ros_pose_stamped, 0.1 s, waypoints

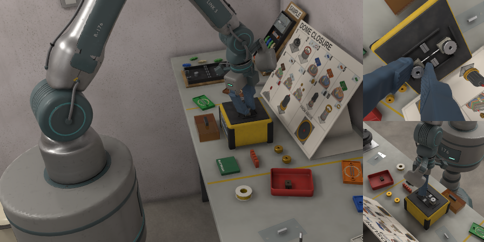R 568 83 119, 18 9 -98, 89 41 20, 18. Camera 40 -938 806, 24 81 -53, 93 -35 -10
pose: {position: {x: 0.5684, y: 0.0831, z: 0.1191}, orientation: {x: 0.534, y: 0.839, z: 0.086, w: 0.053}}
gripper: {position: 0.0181}

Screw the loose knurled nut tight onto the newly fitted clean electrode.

pose: {position: {x: 0.5685, y: 0.0765, z: 0.1188}, orientation: {x: 0.804, y: 0.586, z: 0.058, w: 0.081}}
gripper: {position: 0.0004}
